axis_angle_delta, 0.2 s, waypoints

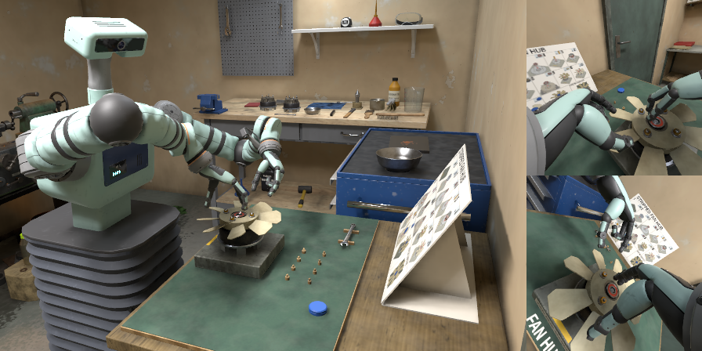R 395 1 157, 0 0 -100, 97 24 0, 81, tips 13 -10 103, 19 88 105, 5 87 106. L 466 80 175, -26 -59 -76, -92 40 0, 31, tips 13 -9 105, 13 -69 105, 5 -36 63. Base. Camera 885 -912 583, -37 87 -32, 93 37 -4

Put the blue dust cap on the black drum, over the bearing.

right position: 0.3 -0.2 0.8; gripper: 7.5; thumb: 0.0 0.7 0.1; index: 0.1 -0.6 0.0; middle: 0.0 -0.9 -0.1
left position: 0.0 0.0 0.0; thumb: 0.0 0.1 0.0; index: 0.0 0.0 0.0; middle: 0.0 0.0 0.0
base: 0.0 0.0 0.0
